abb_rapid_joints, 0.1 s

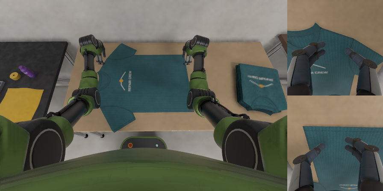R joints 9 32 66 12 -59 161, 720 -304 84, 0 0 -100, -99 -12 0, 50, tips 0 -34 145, 12 33 146, -12 33 146. L joints 9 32 65 12 -59 161, 724 301 83, 0 0 -100, 99 -13 0, 49, tips 0 34 146, 12 -32 147, -12 -32 147. Torso joints 657. Base. Head 0 66. Camera 95 0 839, 40 0 -92, 0 -100 0
T_ROB_R: MoveAbsJ [9.2,31.6,66.2,11.9,-59.0,161.3], vmax, fine, tool0;
T_ROB_R: g_MoveTo 49.8;
T_ROB_R: Set_thumb [0.0,-34.0,145.4];
T_ROB_R: Set_index [11.5,32.9,146.3];
T_ROB_R: Set_middle [-11.5,32.9,146.3];
T_ROB_L: MoveAbsJ [8.9,32.3,64.8,12.0,-58.6,161.2], vmax, fine, tool0;
T_ROB_L: g_MoveTo 48.9;
T_ROB_L: Set_thumb [0.0,33.6,145.5];
T_ROB_L: Set_index [11.5,-32.4,146.6];
T_ROB_L: Set_middle [-11.5,-32.4,146.6];
Set_torso [657.3];
Set_base [0.0,0.0,0.0];
Set_head [0.1,66.0];

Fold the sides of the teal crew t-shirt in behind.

T_ROB_R: MoveAbsJ [9.2,31.6,65.6,12.0,-58.4,161.1], vmax, fine, tool0;
T_ROB_R: g_MoveTo 50.4;
T_ROB_R: Set_thumb [0.0,-34.2,145.4];
T_ROB_R: Set_index [11.5,33.3,146.3];
T_ROB_R: Set_middle [-11.5,33.3,146.3];
T_ROB_L: MoveAbsJ [8.9,32.3,64.3,12.1,-58.2,161.1], vmax, fine, tool0;
T_ROB_L: g_MoveTo 49.5;
T_ROB_L: Set_thumb [0.0,33.9,145.6];
T_ROB_L: Set_index [11.5,-33.4,146.3];
T_ROB_L: Set_middle [-11.5,-33.4,146.3];
Set_base [0.0,-0.1,0.0];
